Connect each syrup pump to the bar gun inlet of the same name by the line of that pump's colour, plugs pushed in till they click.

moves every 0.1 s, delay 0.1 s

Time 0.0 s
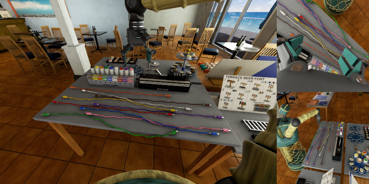C539 R500550376499600500402499478112e605484319

hold
B501500497
B502500489
R500500500 B505500477
B508500466
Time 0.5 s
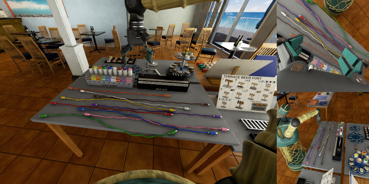C539 R500550376500600500402500478112e604484319

R502500500 B510500455
B511499446
B513499438
B515499433
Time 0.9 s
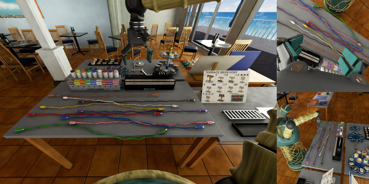C539 R500550376499600500402500478112e603484320

R500500500 B516499428
B517499424
B517499424
B516499423
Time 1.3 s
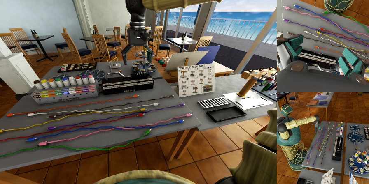C539 R500550376499600500402499478112e603484321

B516499425
B516499429
B515499434
B513499441
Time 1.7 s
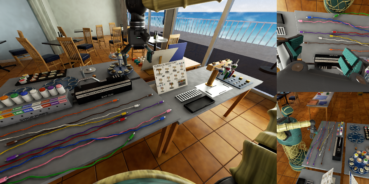C539 R500550376499600500402499478112e603484320

B510499451
B508499460
R498499500 B507499471
R498500500 B505500482
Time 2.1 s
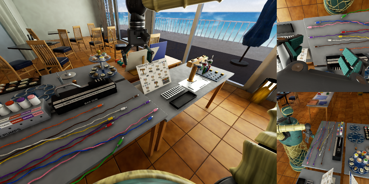C539 R500550376499600500402499478112e604484320

R498501500 B502500493
R498500499
hold
R499499500
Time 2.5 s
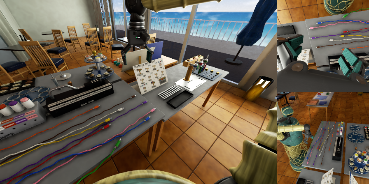C539 R500550376499600500402499478112e605484319

hold
hold
hold
R498512506500504500494
R496525513500510500485
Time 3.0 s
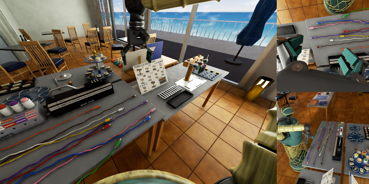C539 R500550376499600500402499478112e605484319

R493537520500514500500e486504514
R492543523500516500488e483506518
R492547525500518500500e480507519
R492548525500519500489e479508520
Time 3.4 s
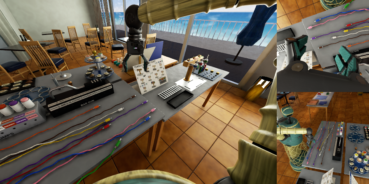C539 R497565384500600500400500497088e599485324

R492548525501519500500e477508520
R492548526501518500490e476509520
R492548525501518500500e475511521
R492548526501519500490e474513522
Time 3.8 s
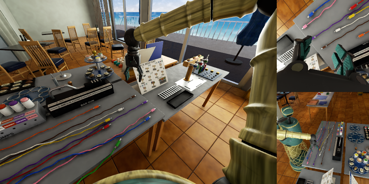C539 R494586395500600500403500526068e589489334

R492548526501519500500e473515522
R491548525501518500490e473517522
R491548525501518501500
R492549525501519501492
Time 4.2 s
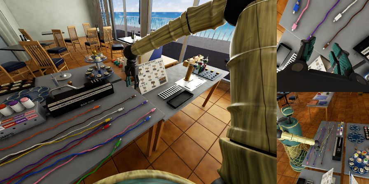C539 R491607406501600500414501552048e577496344

R492548523500518500500e472522521
R493545520500517500500e476523520
R496538515501514500500e481518515
R498528508501510500500e487512509
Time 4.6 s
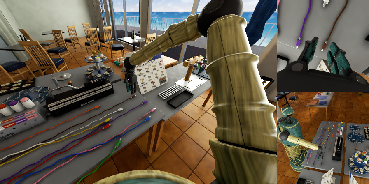C539 R488628416500600499432501573040e565505353

R499514502501505500500
R499504500
R499499500
hold
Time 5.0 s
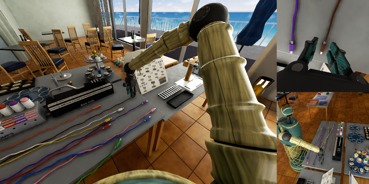C539 R487636418500600500439501579040e561509356

hold
hold
R499506502501500501489
R499514505501500501487
R499519505
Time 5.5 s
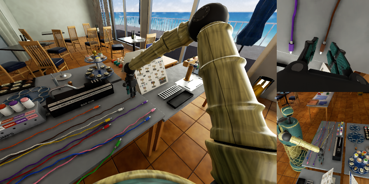C539 R487637419500600500439500579040e561509356

R499519503
R500516501e499510506
R501512500
R501509499
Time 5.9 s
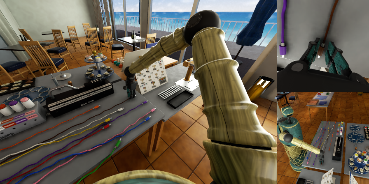C539 R487645421500600501438499579027e559514359

R499506499
hold
R499503500500500500473
hold
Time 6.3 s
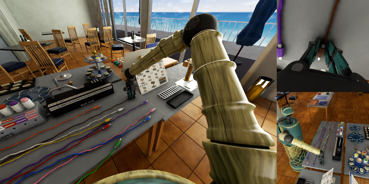C539 R487647421500600501438499579027e558515360

hold
R500502500
hold
hold
hold
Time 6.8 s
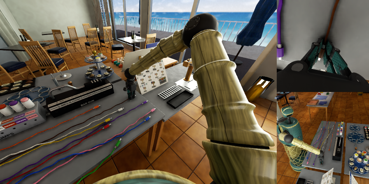C539 R487647421500600501438499579016e558515360

hold
R498489499
R494475497500498500500
R486462492500492500500e505483490
R479457487500485500500e504484490
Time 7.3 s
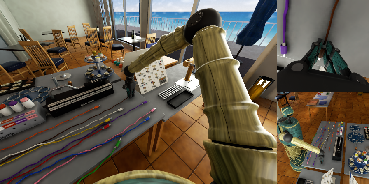C539 R485640420499600501436499577016e558512358

R473457486500482500500e500484490
R468460484500482500500e495487491
R464465481500482500500e490490493
R461471478499481500500e485493495
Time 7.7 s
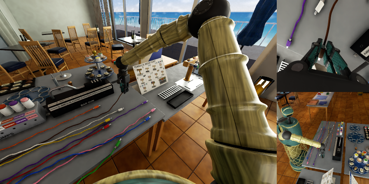C539 R470620412499600501416499554016e557504353

R457478476499481500500e480495497
R454485474500481500500e477499499
R453492473500482500500e474502500
R454496473499482500500e472504501
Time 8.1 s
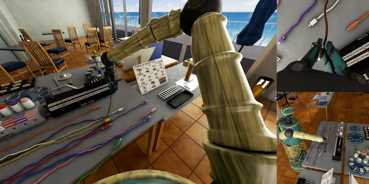C539 R453613402500600501405499531016e550503352

R454499472499482500500e471506501
R453500472500481501500e469507501
R453501473500481501500e468508500
R453500473500482500500e467509500
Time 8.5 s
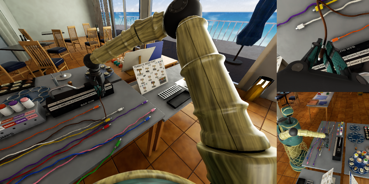C539 R433613390500600500400500503016e536505352

R453502473500482500500e466512500
R453505473500481501500e465513499
R454510474500481501500e464516499
R455515476500482500500e462520499
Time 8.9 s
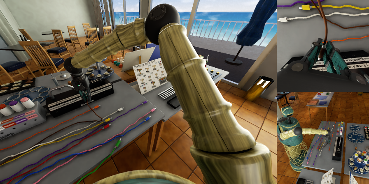C539 R412614379500600500403500475016e521510352

R457523480500482500500e463525500
R461532483500482501500e465529502
R466536490500483501500e468532503
R471537497500486501500e471534503
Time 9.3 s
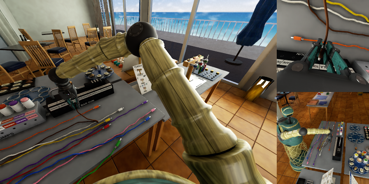C539 R394626371501600500414500449016e504521352

R478532504500492501500e478529502
R487523509e486520501
R495511507e494510501
R499503502e499504501
